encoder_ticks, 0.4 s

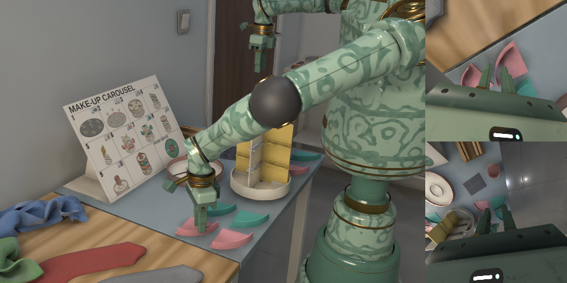R joints 48 88 -49 127 118 -106 -82, 324 -397 1078, 1 -2 -100, -42 -91 1, 24. L joints 73 29 -115 76 95 -62 -84, 455 199 813, 0 0 -100, 40 -92 0, 20. Torso joints 432. Base. Camera 353 1115 1440, 8 -91 -40, -99 -10 3
2591,3046,1492,3497,3393,843,1112,24,2879,2374,737,2914,3129,1346,1089,20,432,0,0,2048

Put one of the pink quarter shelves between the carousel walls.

2590,3046,1492,3496,3393,844,1111,24,2859,2360,736,2885,3117,1357,1087,0,432,0,0,2048
